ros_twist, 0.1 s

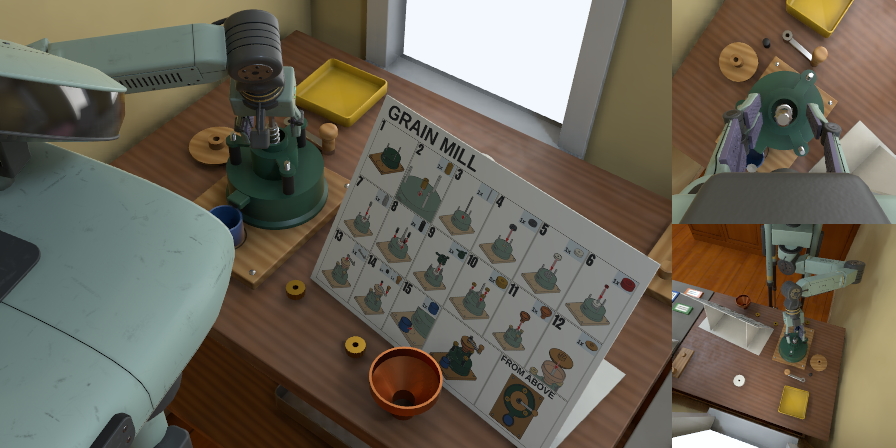R 678 66 160, 41 18 -89, 40 -92 0, 58. Base. Camera -171 -456 1004, 61 30 -73, 43 -90 -1

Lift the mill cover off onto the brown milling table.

twist: {linear: {x: 0.008, y: 0.013, z: -0.012}, angular: {x: 0.00, y: 0.00, z: 0.00}}
gripper: {position: 0.034}
cmd_vel: {linear: {x: 0.000, y: 0.000}, angular: {z: 0.00}}
